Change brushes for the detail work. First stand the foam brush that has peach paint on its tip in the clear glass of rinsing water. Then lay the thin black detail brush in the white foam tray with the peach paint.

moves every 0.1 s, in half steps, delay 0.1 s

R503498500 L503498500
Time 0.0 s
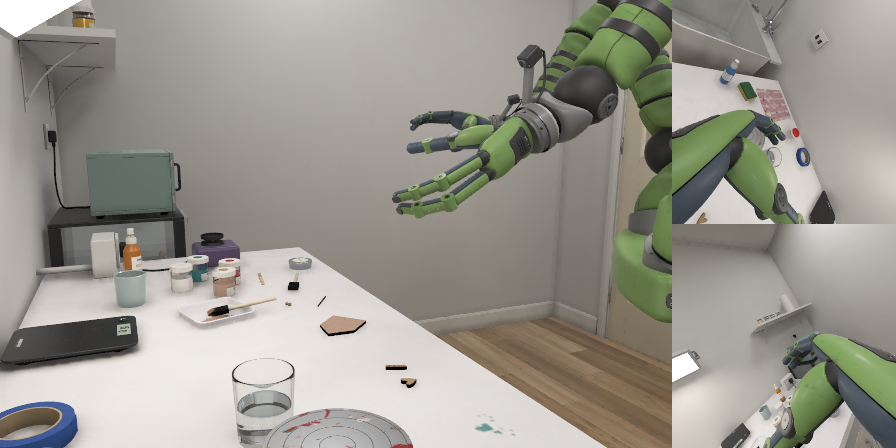C510 R563506596420530448440464571118t515472641i523610644m506610644e679427618 L527516433410528533519457588118t515527641i523390644m506390644e647422440

Li499500500m500502500
Li497500500m499521499
Li495500500m498554481
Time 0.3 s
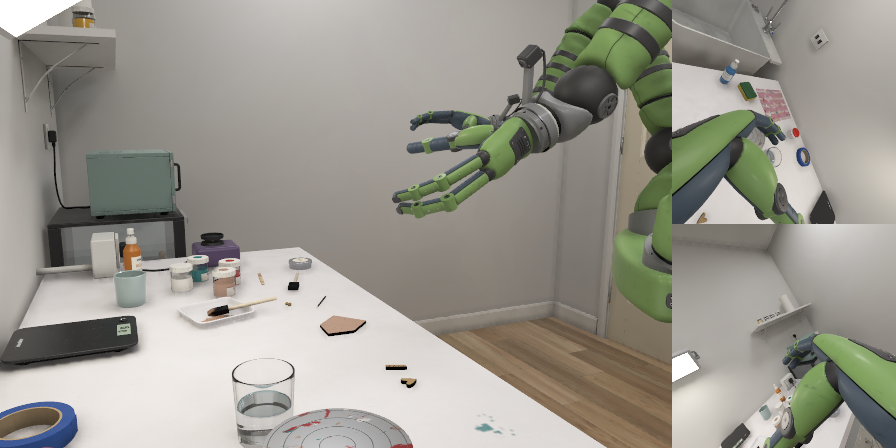C510 R563506596420530448440464571118t515472641i523610644m506610644e679427618 L527516433410528533519457588118t515528641i523390644m506391644e647422440

Li493500500m500568457
Lm502552442
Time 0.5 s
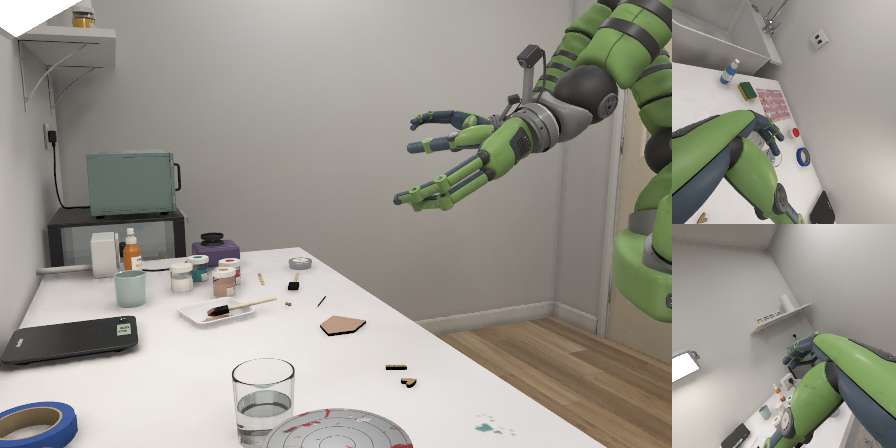C510 R563506596420530448439464571118t515472641i523610644m506610644e679427618 L527516433410528533519457588103t515528641i519390644m504430634e647422440

Lm502523458
hold
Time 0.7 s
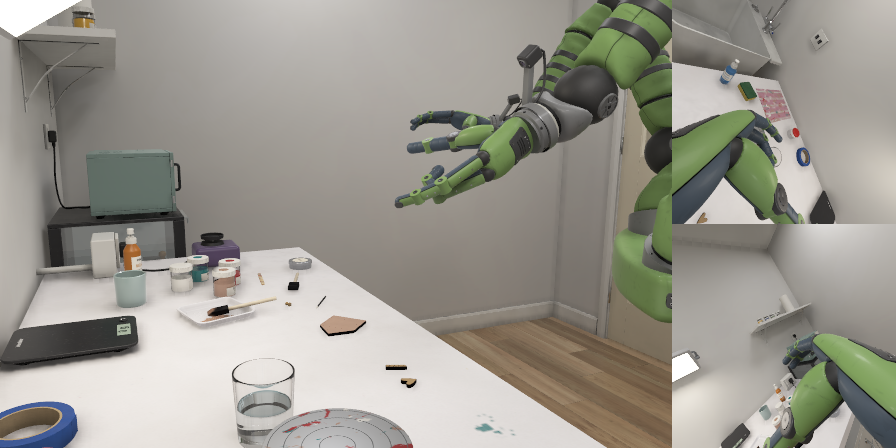C510 R563506596420530448439464571118t515472641i523610644m506610644e679427618 L527516433410528533519457588086t515528641i515390644m506464593e647422440

Lm500501494
Lt500499501i500501500
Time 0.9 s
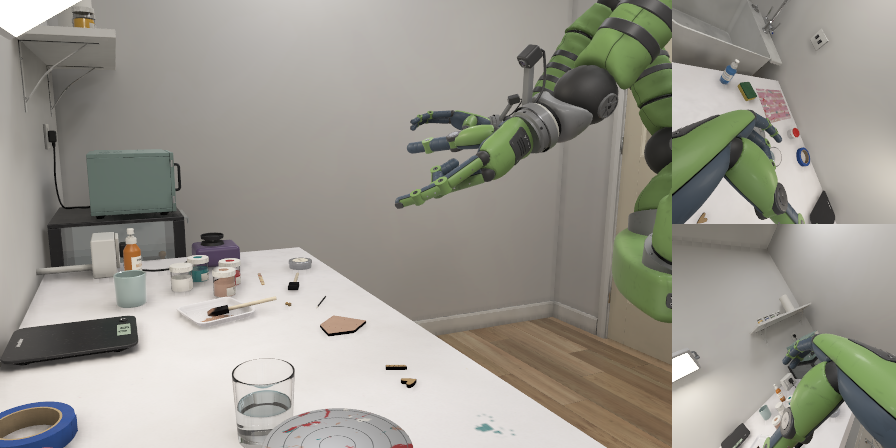C510 R563506596420530448439464571118t515472641i523610644m506610644e679427618 L527516433410528533519457589085t515528641i515390644m506466583e647422440

L498504510498500501500t500494502i500506500
L490512525497498505500t500488502i500512500
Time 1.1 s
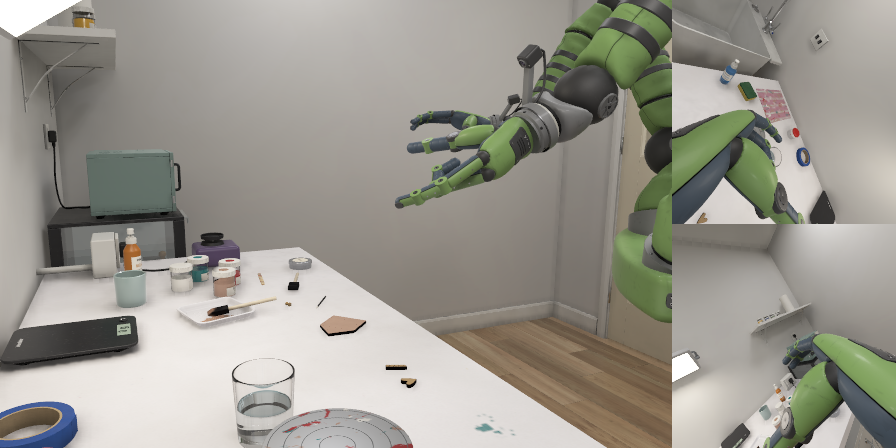C510 R563506596420530448439464571118t515472641i523610644m506610644e679427618 L527516433410528533519457589084t515527641i515390644m506467582e647422440

L478526551494498508500t500488504i500512500
L465538576491496514500t500486501i500512500
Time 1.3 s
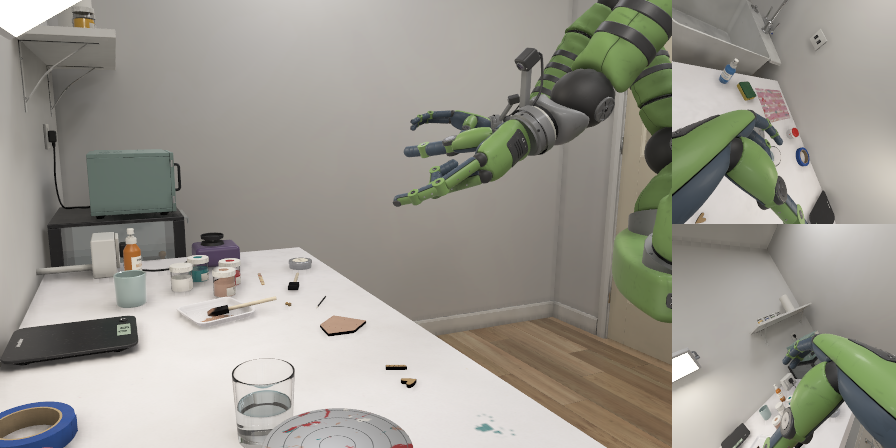C510 R563506596420530448439464571118t515472641i523610644m506610644e679427618 L526517435409527532519459589073t515521643i515399644m506467581e645422440

L455548598488494516500t500485501i500512500
L449556611489492518500t500488499i500512500
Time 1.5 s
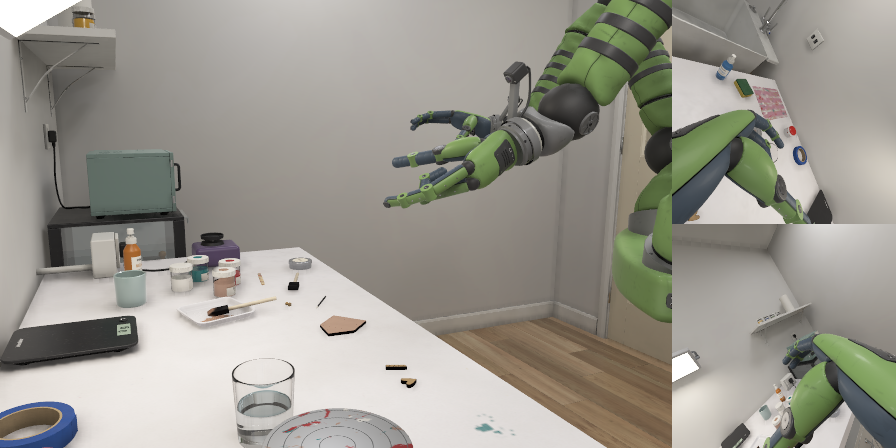C510 R563506596420530448440464571118t515472641i523610644m506610644e679427618 L523520441408525531520462590059t515511646i515406644m506467581e639423439

L446560621488490516500t500495499i500512500
L446562624489488515500i500512500
